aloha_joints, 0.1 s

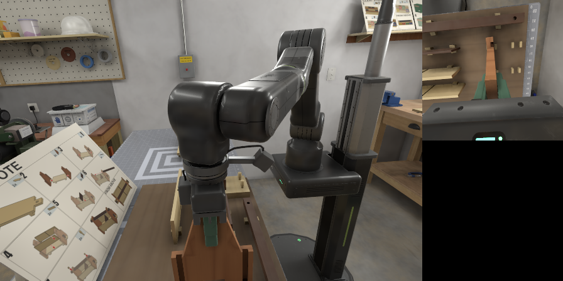R joints -58 55 37 0 88 -123, 481 543 157, 0 0 -100, -1 100 0, 15. Torso joints 533. Base. Camera 479 835 453, -2 -93 -38, -100 4 -5
[-1.004, 0.957, 0.643, 0.002, 1.542, -2.146, 0.13, 0.533, 0.000, 0.000, 0.000]

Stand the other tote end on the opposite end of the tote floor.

[-0.999, 0.929, 0.611, 0.003, 1.602, -2.107, 0.00, 0.533, 0.000, 0.000, 0.000]
